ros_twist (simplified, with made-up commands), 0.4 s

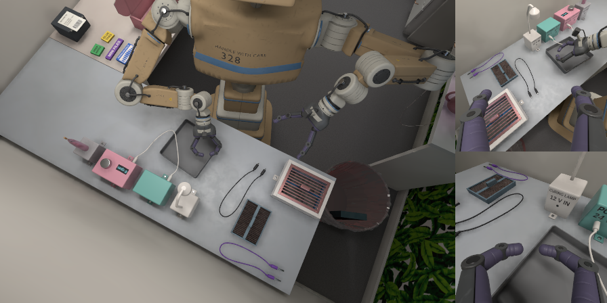R 414 -127 84, 75 14 -64, 18 -98 0, 22, tips 0 -19 130, 0 19 131. L 372 157 309, 43 -53 -73, -83 -55 -9, 126, tips 0 75 146, 0 -74 147. Base. Camera 648 -34 1087, -26 -1 -97, -10 99 2

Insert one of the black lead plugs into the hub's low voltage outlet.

right_twist: {linear: {x: 0.001, y: 0.004, z: 0.001}, angular: {x: 0.00, y: 0.00, z: 0.00}}
right_gripper: {position: 0.022}
right_thumb: {thumb_x: 0.000, thumb_y: 0.000, thumb_z: 0.000}
right_index: {index_x: 0.000, index_y: 0.000, index_z: 0.000}
left_twist: {linear: {x: 0.000, y: 0.005, z: -0.001}, angular: {x: 0.00, y: 0.00, z: 0.00}}
left_gripper: {position: 0.126}
left_thumb: {thumb_x: 0.000, thumb_y: 0.000, thumb_z: 0.000}
left_index: {index_x: 0.000, index_y: 0.000, index_z: 0.000}
cmd_vel: {linear: {x: 0.024, y: 0.243}, angular: {z: 0.273}}
